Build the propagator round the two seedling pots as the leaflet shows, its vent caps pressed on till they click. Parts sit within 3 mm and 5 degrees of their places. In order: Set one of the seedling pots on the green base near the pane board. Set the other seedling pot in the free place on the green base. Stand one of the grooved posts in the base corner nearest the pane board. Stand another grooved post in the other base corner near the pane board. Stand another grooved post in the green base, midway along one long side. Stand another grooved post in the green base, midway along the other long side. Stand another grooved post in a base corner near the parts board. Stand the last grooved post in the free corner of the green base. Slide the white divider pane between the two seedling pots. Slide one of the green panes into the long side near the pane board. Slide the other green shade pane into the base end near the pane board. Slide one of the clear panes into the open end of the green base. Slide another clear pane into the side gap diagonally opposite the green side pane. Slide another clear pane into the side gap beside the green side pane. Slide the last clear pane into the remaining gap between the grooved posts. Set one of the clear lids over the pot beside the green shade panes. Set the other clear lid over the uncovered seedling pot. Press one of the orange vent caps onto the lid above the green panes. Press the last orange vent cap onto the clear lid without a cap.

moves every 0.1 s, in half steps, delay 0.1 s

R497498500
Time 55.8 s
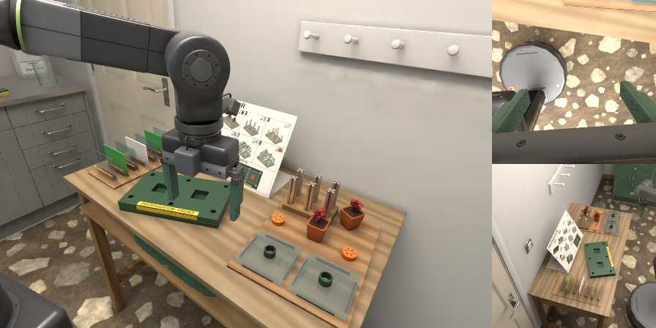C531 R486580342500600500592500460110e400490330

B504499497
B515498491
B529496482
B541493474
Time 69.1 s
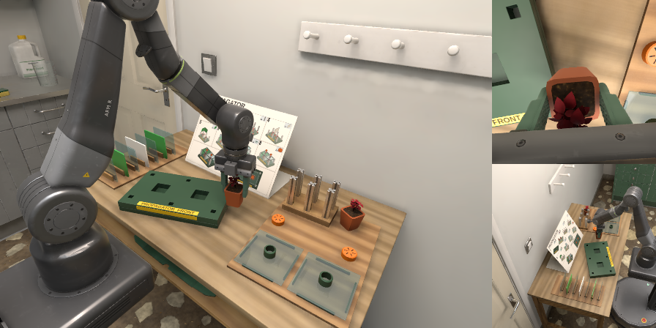C531 R494630424501600500595499468054e445500395

R373498540501492502500
R376498541500490503500
R381498540501490502500
R388500537501492502500
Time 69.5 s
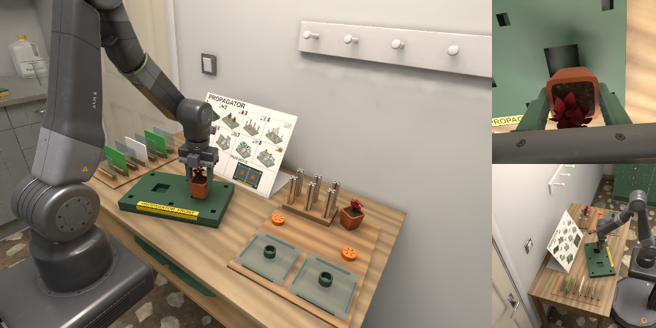C531 R463630434501600500597499476054e427495396

R414500528
R444500518501496502500
R473498510
hold
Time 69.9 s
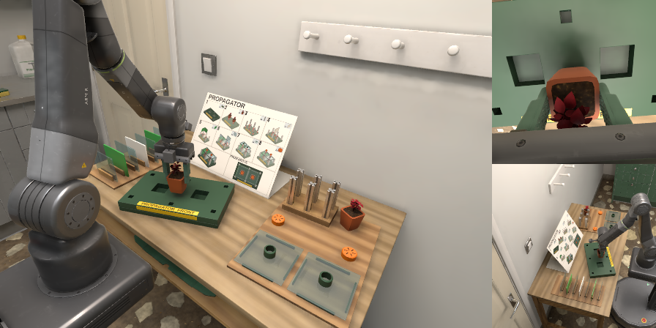C531 R450630438501600500598499479054e421494396

hold
hold
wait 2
R500500500
R502500499
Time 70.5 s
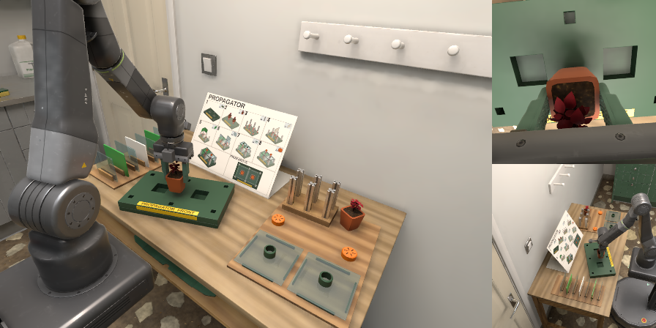C531 R450630438500600500598500479054e420494396

R502500499
hold
hold
R496482501
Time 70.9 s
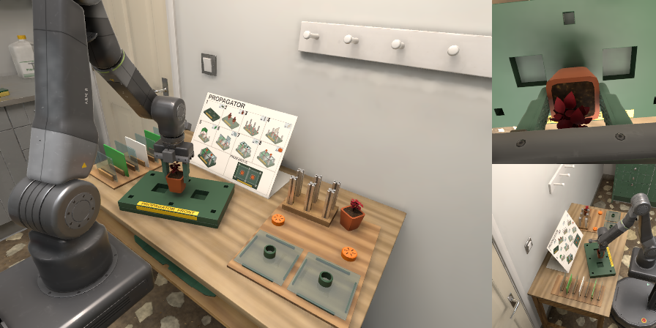C531 R450630439500600500598500479054e421494397

R486464505
R459458515
R434468525
R431498528
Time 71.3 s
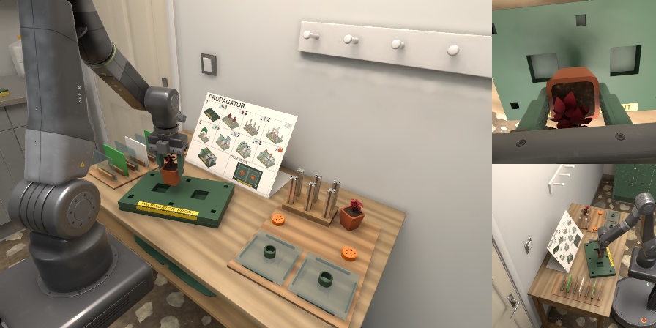C531 R444623441501600500598500479054e417492392

R442528525
R467540516
R491536504
R500520497
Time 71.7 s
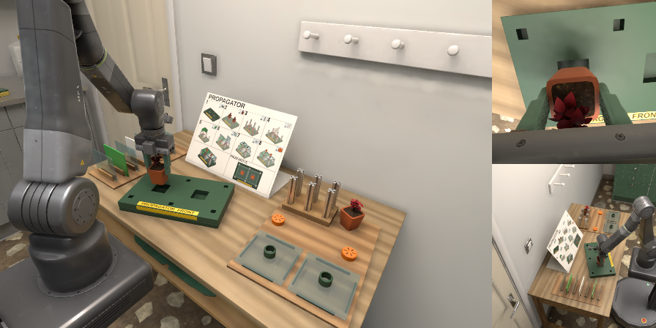C531 R434629446500600500598500479054e413494397

R500506497
R500500497
hold
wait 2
R500512497
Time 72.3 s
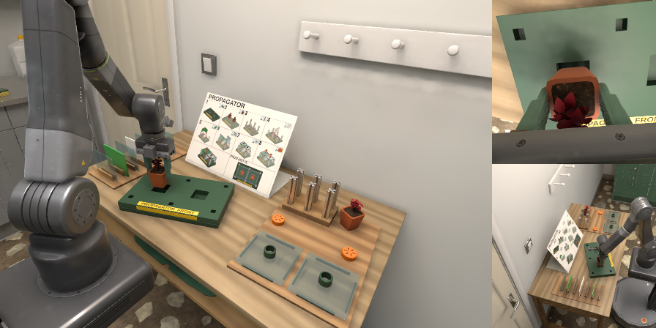C531 R434631446500600500598500479054e413495399

R500526497
R500534500
R499534498
R499526498
